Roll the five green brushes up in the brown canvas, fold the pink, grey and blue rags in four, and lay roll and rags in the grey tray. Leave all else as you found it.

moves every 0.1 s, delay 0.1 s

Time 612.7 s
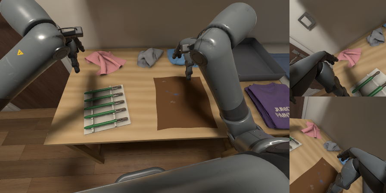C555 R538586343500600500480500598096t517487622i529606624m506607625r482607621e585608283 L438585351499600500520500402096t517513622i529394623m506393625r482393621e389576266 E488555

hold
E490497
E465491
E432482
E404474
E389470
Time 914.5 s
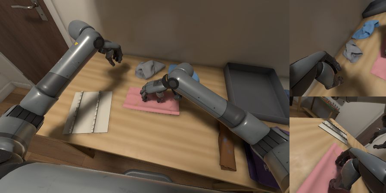C555 R511641342497600500402497519052t517512623i527580625m506581625r484581621e595598273 L465615383500600499439499421018t517471624i525436625m506436624r486436621e410594291 E508555

Rt500507500i500495500m500495500r500495500
Rm500495500
Ri499494500m500495500r500495500 L500500501
Rt500504500i499494500m500495500r500495500
Rt500504500i499494500m500495500r500495500
Rt500504500i499494500m500495500r500495500
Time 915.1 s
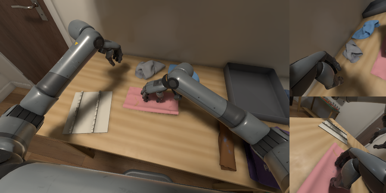C555 R511641342497600500402497519039t516517624i526572625m506573625r485573621e595598273 L465615384500600499439499421018t517471624i525436625m506436624r486436621e410594291 E508555

Rt500505500i499493500m500495500r500495500
Ri499493500m500495500r500495500
Rt501505500i499493499m500495500r500495500
Rt501506500i499493499m500495500r500495500
Rt501506500i499494500m500495500r500495500
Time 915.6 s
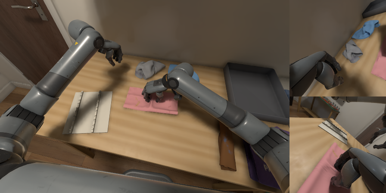C555 R511641342497600500402497519027t516520624i525562625m506565625r486566621e595598273 L465615384500600499439499421018t517471624i525436625m506436624r486436621e410594291 E508555

Rt500506500i500495500m500495500r500495500
Rt500507500i500495500m500495500r500495500
Rt500507500i499494500m500495500r500495500
Rt501507500i499494500m500495500r500495500
Rt501508499i499494499m500495500r500495500
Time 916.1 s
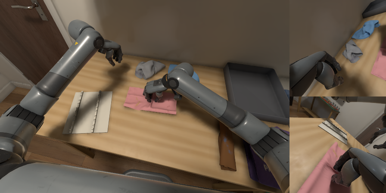C555 R511641342497600501402497519012t516527624i524554625m506558625r486558621e595598273 L465615384500600499439499421018t517471624i525436625m506436624r486436621e410594291 E508555

Rt501508500i500495499m500495500r500495500
Rt500507500m500494500r500495500
Rt500507500m500494500r500495500
Rt500509499m500495499r500495500
Rt501507498m500499499
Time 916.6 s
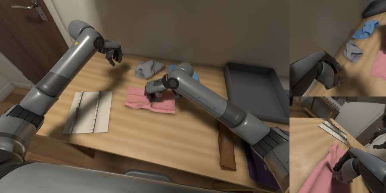C555 R511641342497600501402497519000t516533625i524550625m506550625r487551621e595598273 L465615384500600499439499421018t517471624i525436625m506436624r486436621e410594291 E508555

Rt501512497i500494498m500497499
Rt502517495i499491497m500496498
Rt502518494i499490496m500495498
hold
R501503499 L500500500
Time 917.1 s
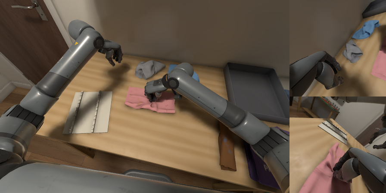C555 R511641342497600501402497519000t515537624i524549625m506549625r487548621e595598273 L465615383500600499439499421018t517471624i525436625m506436624r486436621e410594291 E508555

hold
hold
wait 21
R501500499
R501497499
R501495500
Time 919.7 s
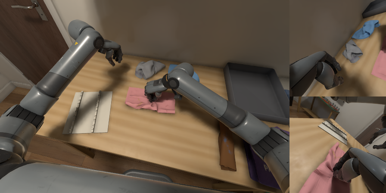C555 R511640342497600500402497519000t515537624i524549624m506549625r487548621e595598273 L465615383500600499439499421018t517471624i525436625m506436624r486436621e410594291 E508555

R500493501
R500488500
R500484500
R500483500
R500483500
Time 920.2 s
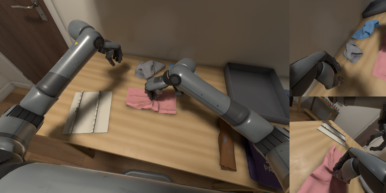C555 R512633342497600501402497519000t515537624i524549624m506549625r487548621e596596274 L465615383500600499439499421018t517471624i525436625m506436624r486436621e410594291 E508555

R500484500
R500484500
R500484500
R500485500
R500490500
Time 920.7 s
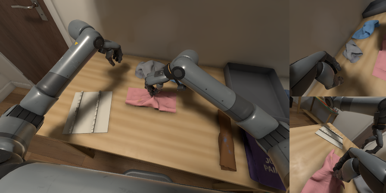C555 R512625342497600501402497519000t515537624i524549624m506549625r487548621e597593276 L465615383500600499439499421018t517471624i525436625m506436624r486436621e410594291 E508555

hold
hold
hold
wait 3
R500507500
R500515501
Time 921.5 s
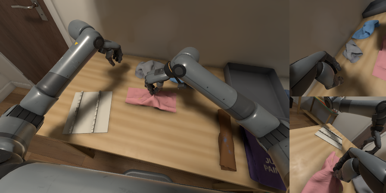C555 R512625342497600500402497519000t515537624i524549624m506549625r487548621e597593276 L465615383500600499439499421018t517471624i525436625m506436624r486436621e410594291 E508555

R500518501
R501517501
R501516501
R500516500
R500514500
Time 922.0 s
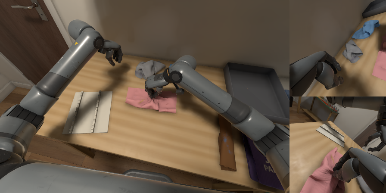C555 R512634343497600500402497519000t515537624i524549624m506549625r487548621e596596274 L465615383500600499439499421018t517471624i525436625m506436624r486436621e410594291 E508555

R500511500
R500509500
R500509500
hold
R500502500
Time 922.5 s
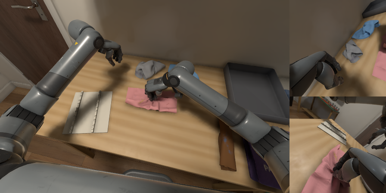C555 R512639343497600500402497519000t515537624i524549624m506549625r487548621e595597274 L465615383500600499439499421018t517471624i525436625m506436624r486436621e410594291 E508555

hold
hold
R500501499
R500502500
hold
hold
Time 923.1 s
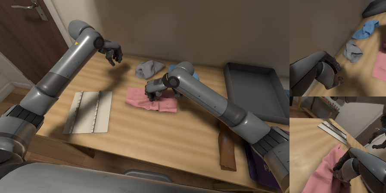C555 R512640343497600500402497519000t515537624i524549624m506549625r487548621e595597273 L465615383500600499439499421018t517471624i525436625m506436624r486436621e410594291 E508555

hold
hold
R500501499
R500502499
R500502500
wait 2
Rt503515495i499492497m500496498
Rt502503499i500503501m500507501r499510502
Rt501482501i502525503m500528502r498527503
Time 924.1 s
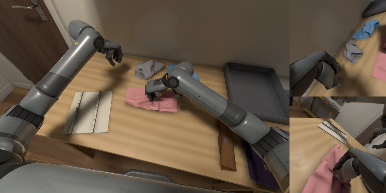C555 R512640343497600501402497519000t516537624i524549624m506549625r487548621e595598273 L465615383500600499439499421018t517471624i525436625m506436624r486436621e410594291 E508555

Rt501468500i504541501m500539501r497538501
Rt501467499i503535499m500529499r497529499
Rt500476498i502523496m500516498r499514498
Ri501511497m500509498r499508498
Rt500496500i500504499m500505499
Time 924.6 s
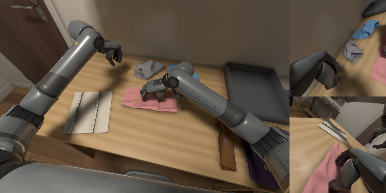C555 R512641343497600500402497519068t517503623i527589625m506587625r484586622e595598273 L465615383500600499439499421018t517471624i525436625m506436624r486436621e410594291 E508555

hold
Rt500501500i500499500
Rt500501500
Rt500501500
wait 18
R500497500
R500494500
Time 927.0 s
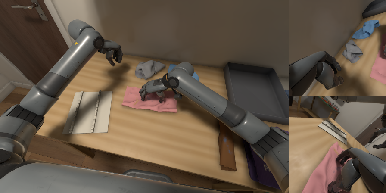C555 R512640343497600500402497519072t517502623i528591625m506591624r483591621e595598273 L465615383500600499439499421018t517471624i525436625m506436624r486436621e410594291 E508555

R500493500
R501492500
R508486499
R516480498
R519478497
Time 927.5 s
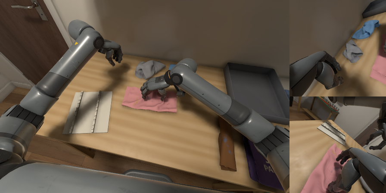C555 R515633342497600501402497519072t517502623i528591625m506591624r483591621e598595273 L465615383500600499439499421018t517471624i525436625m506436624r486436621e410594291 E508555

R519477497
R520477498
R518479499
R511487499
hold
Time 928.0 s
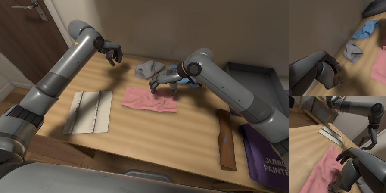C555 R524623341497600501402497519072t517502623i528591625m506591624r483591621e604591271 L465615383500600499439499421018t517471624i525436625m506436624r486436621e410594291 E508555

hold
hold
R503503501 L503504494500507499500t500505500i501494500m500494500r500495500
R506505501 L507507489501513499500t500511500i501489500m500489500r499490500
R507506501 L508508487501515500500t500516500i501484500m500486500r499489500
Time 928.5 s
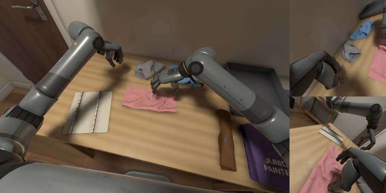C555 R526624342497600500402497519072t517502623i528591625m506591624r483591621e605591270 L466617381500600500431500428028t517475624i526431625m506431624r485431621e409594289 E508555

R507506502 L508509487500516500500t500518500i502483500m500485501r499486501
R507506502 L508509488500516499500t500518500i502483500m500483501r499485501
R507505502 L508509488500515499500t500518500i502483500m500481500r498483501
R507505502 L508509487500515500500t500515500i501485500m500482499r498482499
R507505502 L508509487500516500500t500511499m500489499r499486499
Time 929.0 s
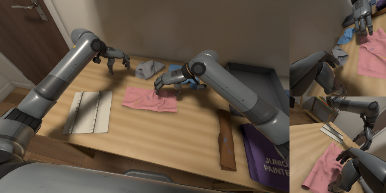C555 R530627343497600500402497519072t517502623i528591625m506591624r483591621e606591269 L471622374501600500413501451082t517503624i528404625m506404625r483407622e408595288 E508555

R507506502 L508509487500516499500r499492499
R507506502 L508508488500515499500t500502500
R507505502 L508509488500515499500
R508505502 L508508488500515499500
R508506501 L508509487500515500500
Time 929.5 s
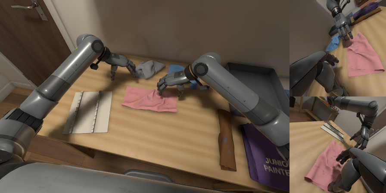C555 R533630344497600501402497519072t517502623i528591625m506591624r483591621e607591268 L475627367502600500402502479092t517508623i528400625m506399624r483399621e409595289 E508555

R507506501 L508509487500516500500
R507505502 L508509487500516500500
R507505502 L508509488500514499500
R506506501 L506509489500510499500
R504507501 L504508491500506500500
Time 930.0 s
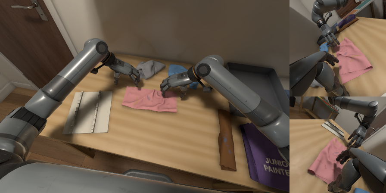C555 R537633345497600500402497519072t517502623i528591625m506591624r483591621e607592266 L479632360503600499400503506092t517508623i528400625m506399624r483399621e411596289 E508555

R504507501 L503508492500504500500
R504507501 L503509492500504500500
R504507502 L503510491500504500500
R504507502 L503509491500504500500
R504507501 L504508492500504500500
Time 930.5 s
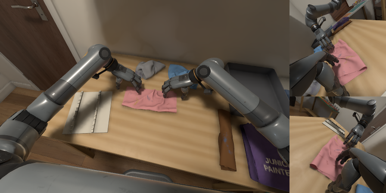C555 R539637346497600500402497519072t517502623i528591625m506591624r483591621e607592266 L481637355503600499401503514092t517508623i528400625m506399624r483399621e411598288 E508555

R504506501 L504508493500503500500
R502504500 L502505495500502500500
hold
hold
hold
hold
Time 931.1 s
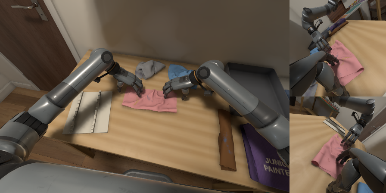C555 R540639346497600500402497519072t517502623i528591625m506591624r483591621e607593265 L482639353503600499402503517092t517508623i528400625m506399624r483399621e411599287 E508555

R500501500 L500501500
R500502500 L500502500
L500502500
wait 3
R500501500 L500501500
R500502500 L500502500
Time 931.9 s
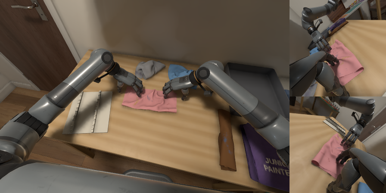C555 R540640346497600501402497519072t517502623i528591625m506591624r483591621e607593265 L482640353503600499402503517092t517508623i528400625m506399624r483399621e412599287 E508555

hold
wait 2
R500501500 L500501500
R500502500 L500502500
R500502500
hold
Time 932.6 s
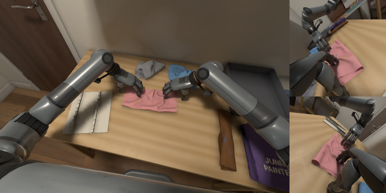C555 R540641346497600500402497519072t517502623i528591625m506591624r483591621e606593265 L482641353503600499402503517092t517508623i528400625m506399624r483399621e412599287 E508555

hold
R500501500 L500501500
R500502500 L500502500
L500502500
hold
hold
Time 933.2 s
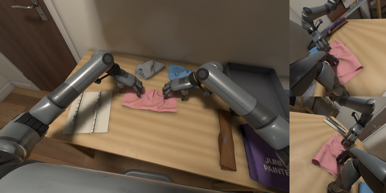C555 R540641346497600501402497519072t517502623i528591625m506591624r483591621e606594265 L482642354503600499402503517092t517508623i528400625m506399624r483399621e412599287 E508555

hold
L500501500
L500502500
hold
hold
L500500500
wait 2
L500501500
L500502500
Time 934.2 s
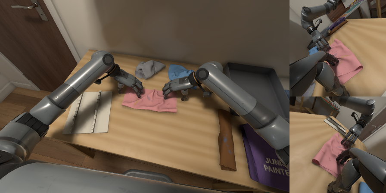C555 R540641346497600500402497519072t517502623i528591625m506591624r483591621e606594265 L482642354503600499402503517092t517508623i528400625m506399624r483399621e412599287 E508555

L500502500
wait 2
L500502500
L500503500m500499500
hold
Rt501501501
Lm500499501
hold
R501502500 Lt500496501i500502500m500503501r500503500
Lt500491501i499508500m500509500r501508500
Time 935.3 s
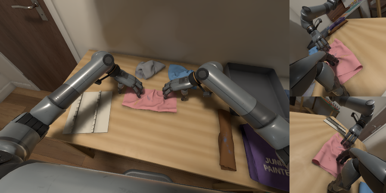C555 R540641346497600501402497519072t517503624i528591625m506591624r483591621e606594266 L482643354503600499402503517092t517508623i528400625m506399625r483399621e412599287 E508555

R502502499 Lt500487501i499511500m500511500r501512500
R503502499t501500499 Lt500488500i499510500m500511500r501512500
R503502499t501499499 L500504500t500488500i499510500m500512500r501512500
R503502499 Lt501488500i499510500m500512500r501510500
Rt501498500 Lt501486501i499508500m500510500r500505500
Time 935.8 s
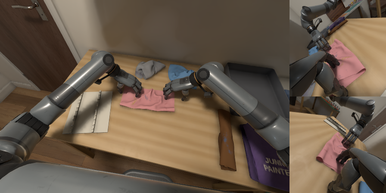C555 R541641346497600501402497519070t517504623i528591625m506591624r483591621e607593265 L482643354502600500402502517067t516499623i527416625m506414625r484417621e412599287 E508555

R503502500t501497500 Lt501487501i500503500m500505500r500503500
R503502500 Lt501496501m500501500r500504500
R503502500 Lt501491500i500503499m500501499
R503502500 Lt501487500i500506499m500503499
R503502499t500497500 Lt501485499i500506499
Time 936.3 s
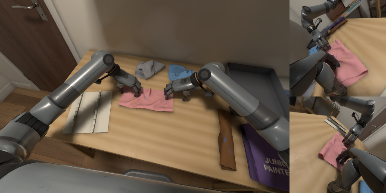C555 R542641345497600501402497519071t517503624i528591625m506591624r483591621e608593265 L482643354502600500401502517058t516495624i526421624m506420624r485423621e412599287 E508555

R503502499 Lt501484500i500505500m500503500r500502500
R503502500 Lt501485499i500505500m500504500r500504500
R504502500 L502505499t501486499i500506500m500505500r501506500
R504502499 Lt501490499m500505500r501506500
Lt501494500m500504500r501506500
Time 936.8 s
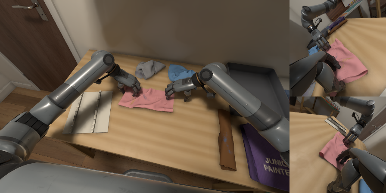C555 R544641345497600501402497519073t517502624i528591625m506591624r483591621e608593264 L482642354501600500401502517039t516483623i526430624m506426624r485429621e412599287 E508555

Lm500503500r500505500
Lt501497500
L500505500m500502500r500503500
Rt500499500m500499501
Lt501496500i500501500
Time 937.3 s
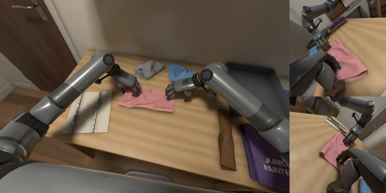C555 R544641345497600501402497519073t517502624i528591625m506591625r483591621e608593264 L482642354502600500402502517036t517483623i526431624m506430624r486435621e412599287 E508555

L501505499t501492499i500504499m500502500r500501500
Rm500499500 L502505499t501487498i500506499m500503500
Rt499500500 L503504499t501486498i500506499m500504500r500501500
L504504499t501487498i500505499r500502500
Lt501491499i500504500m500504500r500503500
Rt500501500 L502503499t501494499i500504500m500503500r500503500
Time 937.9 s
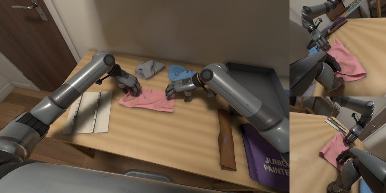C555 R544641345497600501402497519073t517502624i528591625m506591625r483591621e608593263 L483643354502600499402502517016t517469621i525438623m506435623r486437621e412599287 E508555

L502502499t500495500i500504500m500503500r500503500
L502502500t500495500i500504500m500503500r500504500
L502502500i500504500m500504500r500504500
L502502499t500495499i500504500m500504500r500504500
Rt499501499m500499499 L502503499t500494498i500504499m500504499r500504500
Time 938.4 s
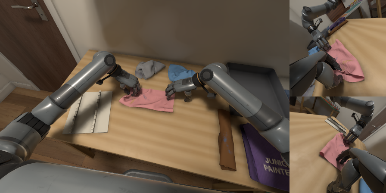C555 R544641345497600501402497519073t517502624i528591625m506591625r483591621e608593263 L484643353503600499402503517007t517465622i524443623m506441623r486442621e413600287 E508555

L502503500i500504499m500504500r500504500
Lt501494499i500504499m500503500
Rt500502500m500499500
Lt501494498i500504499m500502499r500502500
Rt500502501 Lt501493498i500505499m500503499
Lr500502500
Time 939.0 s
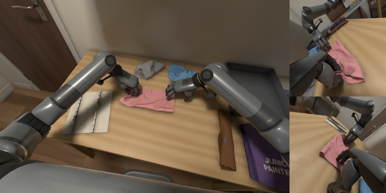C555 R544641345497600501402497519072t517502623i528591625m506591624r483591621e608593263 L484643353503600499402503517003t517463622i524445623m506444623r487447621e413600287 E508555

Rm500499501
Lt501492498m500503499
Li500505499r500501500
hold
Lm500503499
Li500506498m500504500r500501500
Lt501491498
Lm500504499r500501500
Rm500501500 Lt502490497i499506498r500502500
R500501501m500501500 L499503500i499507498m500504498
R500499501 L500500500
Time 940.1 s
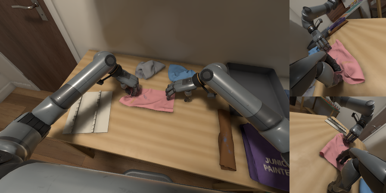C555 R544641345497600501402497519072t517502624i528591625m506591625r483591621e608593263 L484642353503600499402503517001t517463623i524446624m506446624r487451621e413600287 E508555

R500495500 L500496500t502490497
R500492500 L501493500500500499500t502489497m500504499
R500492500t500499500 L501491500
R500492500 L501490500500500499500r500501500
R501492499500501500500 L501491500499500498500i499507497m500505498
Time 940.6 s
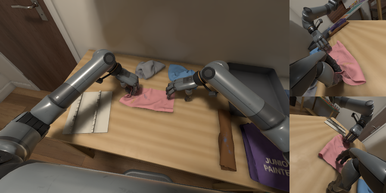C555 R544638344497600500402497519072t517503624i528591625m506591625r483591621e609592263 L485639353504600499402504517000t516463623i524447624m506446625r487451621e412599287 E508555

R506490497500502500500 L503491499t502489496
R512488495500503500500 L504490498
R515487494500504500500 L505490498500500499500
R515487494500504500500 L505490498
R515488494500504500500 L505490499500500499500
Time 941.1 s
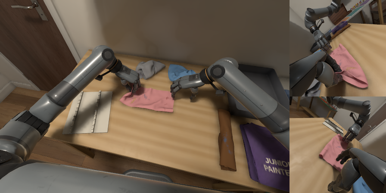C555 R550631342497600501403497525072t517503624i528591625m506591625r483591621e614589259 L487633352506600498402506517000t516463623i524447624m506446625r487452621e412598288 E508555

R515488494500504500500 L505490499500500498500
R515487494499504500500 L505490499
R514488494499503500500 L505491498
R509493497500502500500 L503494499
hold
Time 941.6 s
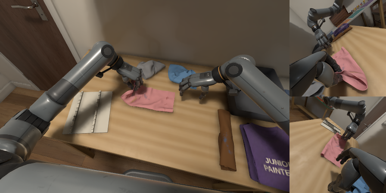C555 R557625339497600501405497531072t517503624i528591625m506591625r483591621e618586253 L490629352508600498402508517000t516463623i524447624m506446625r487452621e413598289 E508555

R500500500
hold
hold
R507498497500503500500 L506495498500500501500
R513495495500506500500 L512490497500500503500
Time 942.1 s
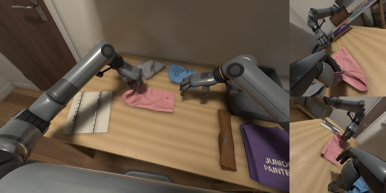C555 R559625338497600501406497533072t517503624i528591625m506591625r483591621e619585252 L491628351507600498402508517000t516463623i524447624m506446625r487452621e413598289 E508555

R515494494500508500500e509491486 L515487497501500504500
R514495495500508500500 L516486498501500504500
R514495495500507500500 L515487497500500503500
R514494495500507500500 L514488497501500504500
R514495494500508500500 L516492497501500506500
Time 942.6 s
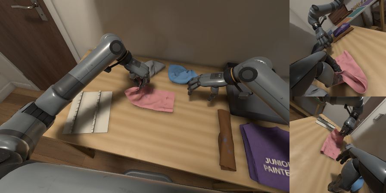C555 R566622336497600501411497546072t517503624i528591625m506591625r483591621e623581244 L498621350500600500401500517000t516463623i524447624m506447625r487452621e417595295 E508555

R514496494500509500500 L519496496501501508500
R515496495500509500500 L520498496502501509500
R515496495500509500500 L520498497502501509500
R514496495500509500500 L520498496502501508500
R514496495500509500500 L520498496502501508500
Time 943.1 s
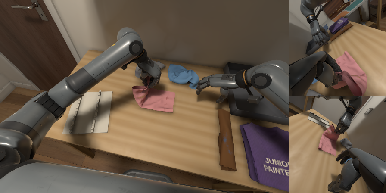C555 R574620333497600502421497561072t517503624i528591625m506591625r483591621e626578235 L508620348484599503403484518000t516463623i524447624m506447625r487452621e426592303 E508555

R513497495500509500500 L520502495502501509500
R513498495500508500500 L520508496502500510500
R512499495500508500500 L520510496502500510500
R512498495500508500500 L520510496502501509500
R512498495500508500500 L520510496502501509500
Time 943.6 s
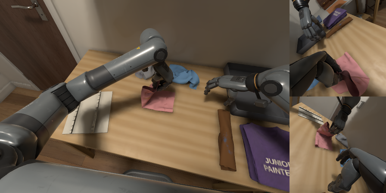C555 R581618330498600502432497573072t517503624i528591625m506591625r483591621e627574228 L519623346466594506408465519000t516463623i524448624m506447625r487452621e439588309 E508555

R511498495500508500500 L519510496502501509500
R510498496500507500500 L517511496502501507500
R509499497500505500500 L515513497502500506500
R507499497500505500500 L514513497501500505500
R507499498500505499500 L513513498501500505500
